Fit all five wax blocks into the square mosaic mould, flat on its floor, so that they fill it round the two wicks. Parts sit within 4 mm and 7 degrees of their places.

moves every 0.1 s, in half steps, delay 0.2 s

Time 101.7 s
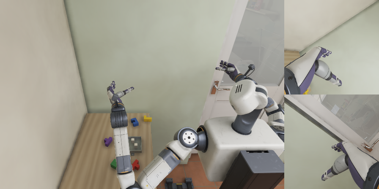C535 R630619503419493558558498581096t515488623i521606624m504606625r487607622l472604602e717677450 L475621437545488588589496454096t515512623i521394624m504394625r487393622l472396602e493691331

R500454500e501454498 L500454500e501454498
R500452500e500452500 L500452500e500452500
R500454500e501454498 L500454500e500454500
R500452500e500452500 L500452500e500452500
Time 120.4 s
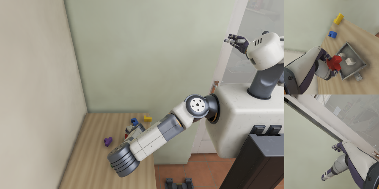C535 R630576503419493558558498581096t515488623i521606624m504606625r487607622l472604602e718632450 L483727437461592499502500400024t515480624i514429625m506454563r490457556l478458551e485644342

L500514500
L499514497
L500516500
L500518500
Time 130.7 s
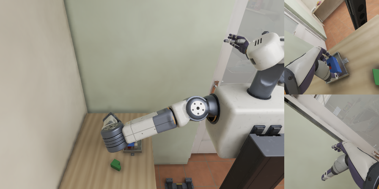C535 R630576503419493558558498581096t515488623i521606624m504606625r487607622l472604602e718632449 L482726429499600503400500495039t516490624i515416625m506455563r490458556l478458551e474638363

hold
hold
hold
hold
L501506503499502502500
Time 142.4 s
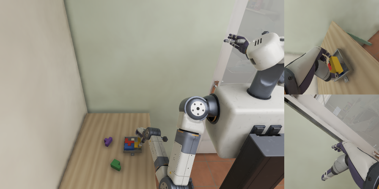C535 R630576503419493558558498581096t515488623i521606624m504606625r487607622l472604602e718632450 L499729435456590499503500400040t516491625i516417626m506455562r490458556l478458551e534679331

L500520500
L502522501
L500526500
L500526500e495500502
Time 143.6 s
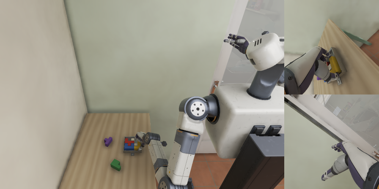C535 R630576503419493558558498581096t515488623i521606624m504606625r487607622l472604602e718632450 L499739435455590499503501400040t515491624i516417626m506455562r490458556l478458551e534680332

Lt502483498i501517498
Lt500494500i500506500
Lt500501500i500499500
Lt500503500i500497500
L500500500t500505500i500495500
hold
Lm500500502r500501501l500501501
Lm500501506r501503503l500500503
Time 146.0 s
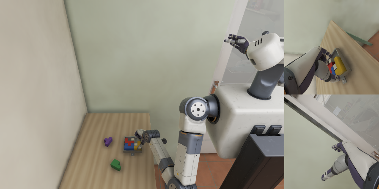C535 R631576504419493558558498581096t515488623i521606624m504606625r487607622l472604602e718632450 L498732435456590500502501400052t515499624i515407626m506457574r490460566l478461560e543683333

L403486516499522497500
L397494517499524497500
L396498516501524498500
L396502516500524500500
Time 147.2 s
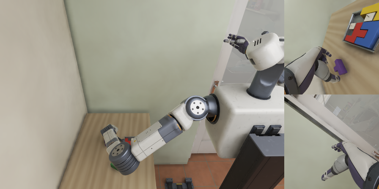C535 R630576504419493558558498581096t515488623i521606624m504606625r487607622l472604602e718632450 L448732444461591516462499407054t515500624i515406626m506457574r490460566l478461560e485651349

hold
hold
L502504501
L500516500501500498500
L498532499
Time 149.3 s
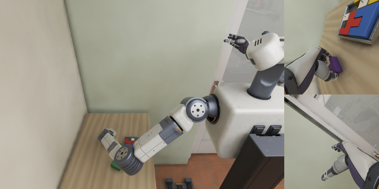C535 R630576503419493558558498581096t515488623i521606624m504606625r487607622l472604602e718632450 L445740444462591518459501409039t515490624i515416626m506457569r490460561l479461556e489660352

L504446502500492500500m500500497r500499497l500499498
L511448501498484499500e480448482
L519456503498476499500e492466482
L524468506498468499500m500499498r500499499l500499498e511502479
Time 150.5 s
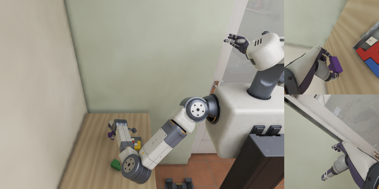C535 R630576503419493558558498581096t515488623i521606624m504606625r487607622l472604602e718632450 L454725446459591497507500400039t515490625i515416626m506455563r490458556l478459551e498668346

L526500507500456500500
L525498509499458502500
L527500510499458502500
L526500507499458502500
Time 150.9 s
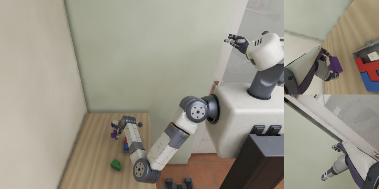C535 R630576503419493558558498581096t515488623i521606624m504606625r487607622l472604602e718632450 L459725447461591485534500406039t515490625i515416626m506455563r490458556l478459551e509680352

L526500507498458499500
L526500507498458499500
L525500509500458500500
L526502507499458502500
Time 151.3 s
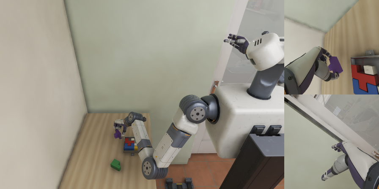C535 R630576504419493558558498581096t515488623i521606624m504606625r487607622l472604602e718632450 L464725448466591475559500419039t515490625i515416626m506455563r490458556l478459551e519689362

L526500507499458502500
L524500506497458501500
L524498506498458499500
L524500506498458499500
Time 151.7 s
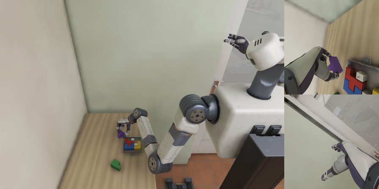C535 R630576503419493558558498581096t515488623i521606624m504606625r487607622l472604602e718632450 L469725449474591466579500439039t515490625i515416626m506455563r490458556l478459551e526694372

L526500507499458502500
L526502507499458502500e517502552
L526502507499458502500e509498550
L521504507500458500500e510498549
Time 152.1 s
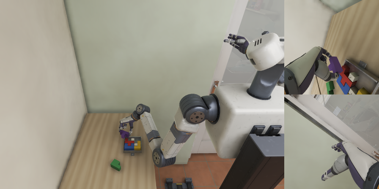C535 R630576503419493558558498581096t515488623i521606624m504606625r487607622l472604602e718632450 L475725450485590460593499463039t515490625i515416626m506455563r490458556l478459551e532696383

L522508505498460499500e516500550
L518510505498466499500
L514510503499474502500
L510508503500484500500
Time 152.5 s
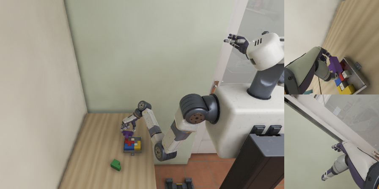C535 R630576503419493558558498581096t515488623i521606624m504606625r487607622l472604602e718632450 L479726451496590457599500489039t515490625i515416626m506455563r490458556l478459551e535696392

L506504501500492500500
hold
hold
hold
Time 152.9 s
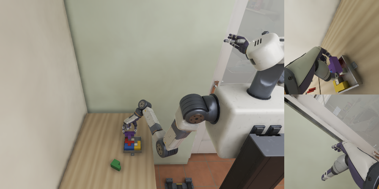C535 R630576504419493558558498581096t515488623i521606624m504606625r487607622l472604602e718632450 L482727451501590457600500502039t515490625i515416626m506455563r490458556l478459551e537696397

L501506498
L501512498502502501500
L501516498
L501514498
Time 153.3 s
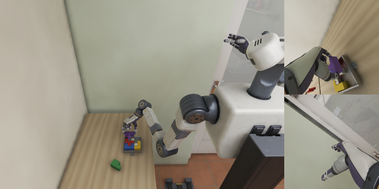C535 R630576503419493558558498581096t515488623i521606624m504606625r487607622l472604602e718632450 L482728451501590457600500502039t515490625i515416626m506455563r490458556l478459551e537696397

L500514500
L500516500
L502520501
L502524501
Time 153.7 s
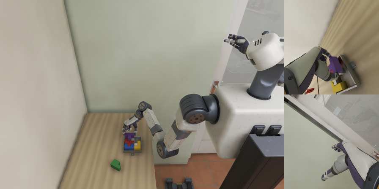C535 R630576503419493558558498581096t515488623i521606624m504606625r487607622l472604602e718632450 L482730451500590457600500501039t515490625i515416626m506455563r490458556l478459551e538696395

L500526500
L500526500
L500524500
L500518500
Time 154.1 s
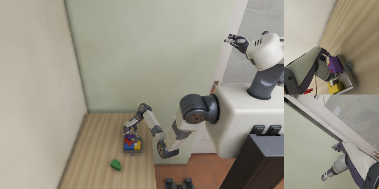C535 R630576503419493558558498581096t515488623i521606624m504606625r487607622l472604602e718632450 L482734451500590457600500501039t515490625i515416626m506455563r490458556l478459551e539696395

L500512500
L500508500
hold
hold
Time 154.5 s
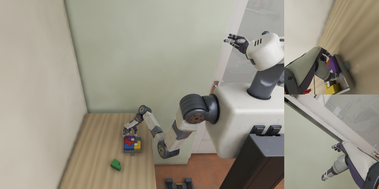C535 R630576503419493558558498581096t515488623i521606624m504606625r487607622l472604602e718632450 L482738451500590457600500501039t515490625i515416626m506455563r490458556l478459551e539696395

hold
Lt500483498i501517498r500499500
Lt500494500i500506500
Lt500501500i500499500r500501500
Lt500503500i500497500r500501500
Lt500505500i500495500
hold
Lm500501502r500500502l500501501
Lm500502506r500500504l500501503
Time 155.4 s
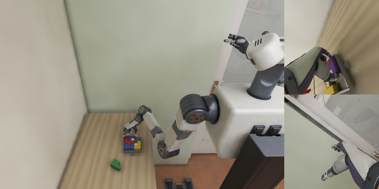C535 R630576503419493558558498581096t515488623i521606624m504606625r487607622l472604602e718632450 L482739451500590457600500501044t515493625i515413625m506455563r490458556l478459551e539696395

Lm500502507r500501503l501502507
Lm500501507r500501506
L500498500m500500506r500500504l501500503
L500492500r500500504l500500502
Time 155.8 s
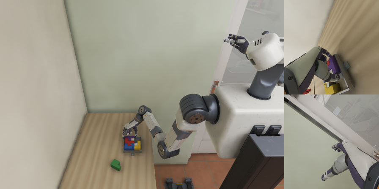C535 R630576503419493558558498581096t515488623i521606624m504606625r487607622l472604602e718632450 L482739451500590457600500501047t515496625i515410625m506457568r490459559l478460554e539696395

L500486500l500500502
L500476500r500500502
L498468499t500504500i500496500m500500501r500500502
L497464489500502500500
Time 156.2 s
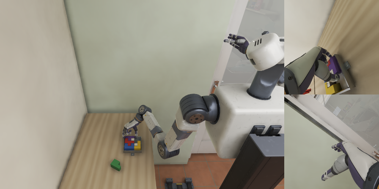C535 R630576503419493558558498581096t515488623i521606624m504606625r487607622l472604602e718632450 L482738451500590457600500501047t515496625i515410625m506457574r490459564l478461558e539696395

L491462475500506500500
L485468449500514500500
L477474429500520500500t500501500
L472484408503524499500e486500388
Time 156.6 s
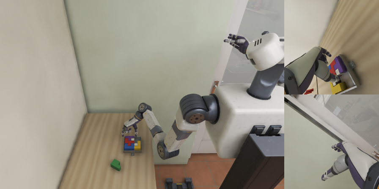C535 R630576504419493558558498581096t515488623i521606624m504606625r487607622l472604602e718632450 L481731449500590457600500500053t515499625i515407625m506457574r490459566l478461559e538697393

L469490402503526499500e487492377
L467496396503528499500e490484367
L467498396503530499500e492474368
L467504393503530499500e488460362
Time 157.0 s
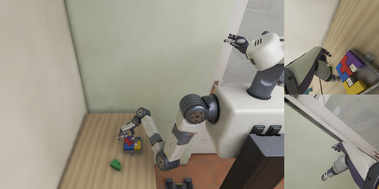C535 R630576503419493558558498581096t515488623i521606624m504606625r487607622l472604602e718632450 L476727434494591459599500485054t515500625i515406625m506457574r490459566l478461559e536697374

L467510396503528499500e489448365
L470518400501526498500e488436371
L472524408501524498500e494436388
L478524427502520501500
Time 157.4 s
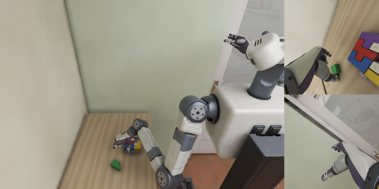C535 R630576504419493558558498581096t515488623i521606624m504606625r487607622l472604602e718632450 L469728414487592462594500467054t515500625i515406625m506457574r490459566l478461559e534690349

L483522448502514501500
L491514470
L495508488500504500500
hold
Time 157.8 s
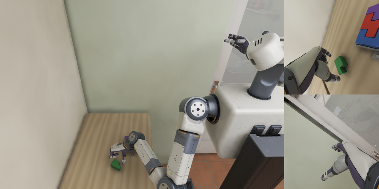C535 R630576503419493558558498581096t515488623i521606624m504606625r487607622l472604602e718632450 L465732400482592465589500454054t515500625i515406625m506457574r490459566l478461559e534680332

hold
L500500500
hold
hold
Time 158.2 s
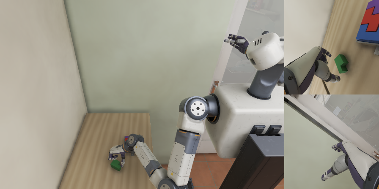C535 R630576504419493558558498581096t515488623i521606624m504606625r487607622l472604602e718632450 L464733398481592466588500452054t515500625i515406625m506457574r490459566l478461559e534679330

L500514500
L500528500
L500536500501500498500
L500530500t500497500i500503500
L500522500t500495501i500505501m500500499
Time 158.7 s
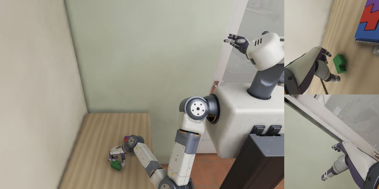C535 R630576503419493558558498581096t515488623i521606624m504606625r487607622l472604602e718632450 L464736398481592465588500452054t515500625i515406625m506457574r490459566l478461559e534679331

L500514500t500497500i500502500m500499500
Lt500494500i500506500m500500499r500500499
Lt500501499i500499499m500500501r500501500
L500500500t500494500i500507500m500500499r500500499l501500499
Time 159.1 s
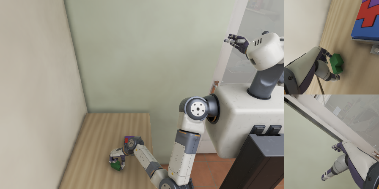C535 R630576503419493558558498581096t515488623i521606624m504606625r487607622l472604602e718632450 L464740398482592466588500453048t515496625i515410626m506456574r490459566l478461559e535680332

Lt500498500i500503500m500500501r500500501l501500500
Lt500496500i500505500
Lt500501500i501500500
Lt500492500i501508500m500500498r500500499l500500499
Lt501484499i502517499m500500497r500500497l500500497
Lt501478498i501522498m500500497
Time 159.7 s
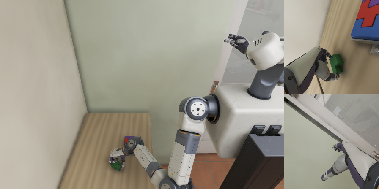C535 R630576503419493558558498581096t515488623i521606624m504606625r487607622l472604602e718632450 L464740398482592466588500452042t515493625i515415625m506457575r490460566l479461559e535680332

L500496500m500500497r500500497
L500488500t501477497i501522497m500500497r500500497l501499498
L500476500m500500497l501499498
L500462500m500500497r500500497l501499498
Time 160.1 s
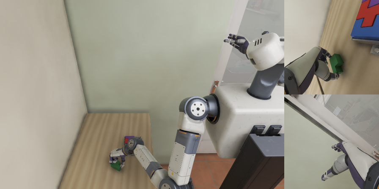C535 R630576503419493558558498581096t515488623i521606624m504606625r487607622l472604602e718632450 L464740398482592466588500452039t515491625i515417626m506456571r490460563l479461557e535680332

L503450504500502500500m500500497r500500497l500500498
L508444511500506500500e481484485
L514448524500516500500m500500497r500499497l500500498
L525456538498524499500
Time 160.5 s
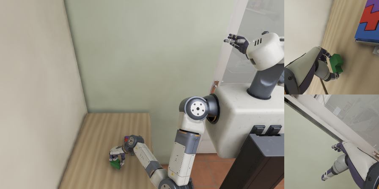C535 R630576503419493558558498581096t515488623i521606624m504606625r487607622l472604602e718632450 L464734398482592466588500452039t515491625i515417626m506456567r490460560l479460554e534679330

L533466552500534500500
L541478563501538498500m500499498r499499499l500499499
L542490566501542498500
L544496569501544498500
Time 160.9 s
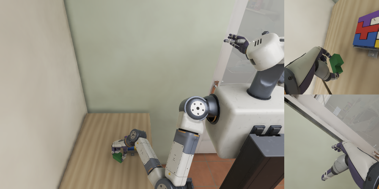C535 R630576503419493558558498581096t515488623i521606624m504606625r487607622l472604602e718632450 L468725405477592469580500440039t515491625i515417626m506456565r490459557l479460552e530676328

L544500567501544498500r500499499l500499499
L544500567501544498500
L542500566501542498500
L542498566501542498500e450484516
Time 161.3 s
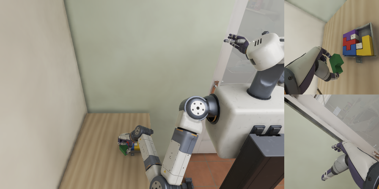C535 R630576503419493558558498581096t515488623i521606624m504606625r487607622l472604602e718632450 L476724418470592476560499420040t515491625i515417626m506455563r490458557l478459551e524674329

L544500567501542498500
L542504566501544498500
L541508563502542496500
L538508559504540497500
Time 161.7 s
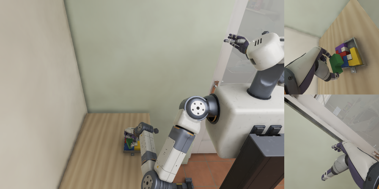C535 R630576503419493558558498581096t515488623i521606624m504606625r487607622l472604602e718632450 L484724430465593486536499407039t515491625i515417626m506455563r490458556l478458551e516672332

L533508552503534499500
L525508538501526498500
L515506526501516498500
L509504514501508498500
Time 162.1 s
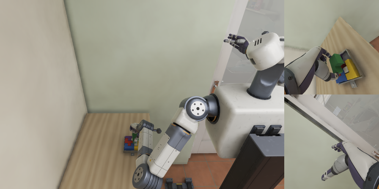C535 R630576504419493558558498581096t515488623i521606624m504606625r487607622l472604602e718632450 L492726442464593496510500401039t515491625i515417626m506455563r490458556l478458551e507670338

hold
hold
hold
L502506501500502500500
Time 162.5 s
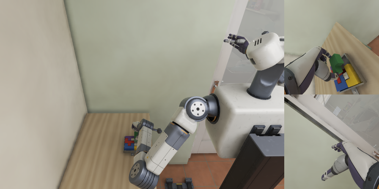C535 R630576504419493558558498581096t515488623i521606624m504606625r487607622l472604602e718632450 L494727446464593499503500400039t515491625i515417626m506455563r490458556l478458551e504670341

L503512504502504501500
L503516504
L502514501
L500514500
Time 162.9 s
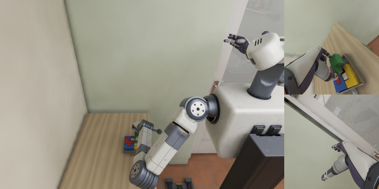C535 R630576503419493558558498581096t515488623i521606624m504606625r487607622l472604602e718632450 L494728446464593500502500400039t515491625i515417626m506455563r490458556l478458551e505670341

L500516500
L500518500
L500520500
L500520500
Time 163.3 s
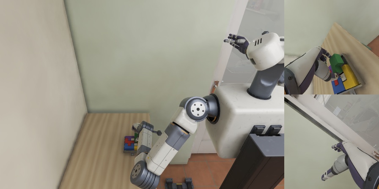C535 R630576503419493558558498581096t515488623i521606624m504606625r487607622l472604602e718632450 L494731446464593500501501400039t515491625i515417626m506455563r490458556l478458551e506671341

L500518500
L501514498
L501508498
hold
